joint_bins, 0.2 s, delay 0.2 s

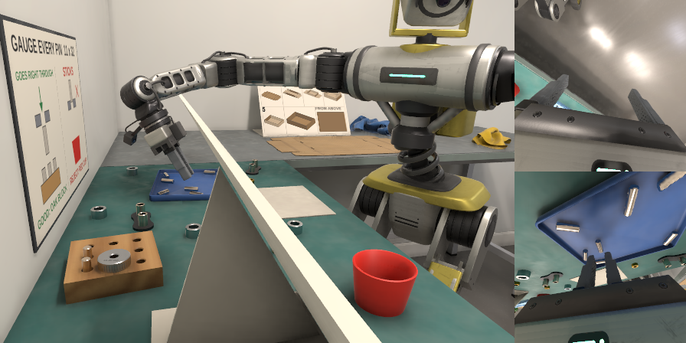R joints 89 65 -99 77 -63 96 58, 405 -368 850, -34 36 -87, -73 -68 0, 18. L joints 38 106 -32 113 105 -92 13, 303 463 960, 0 0 -100, 0 100 0, 110. Torso joints 333. Base. Camera 882 324 1096, -69 -67 -28, -70 71 3

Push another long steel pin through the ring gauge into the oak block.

122 127 127 125 127 122 125 41 128 128 128 128 128 128 128 255 128 128 128 128
